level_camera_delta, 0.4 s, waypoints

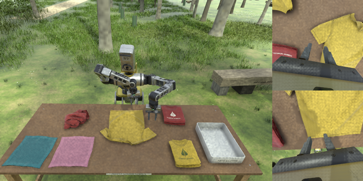R 5 916 1201, 8 100 0, -99 8 -11, 40. L 146 901 989, 0 100 -2, -100 0 9, 40. Base. Camera 1803, 1 54 84, 100 -2 0

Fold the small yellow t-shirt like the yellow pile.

R533507546501512494500 L502502509502486501500 B500500500
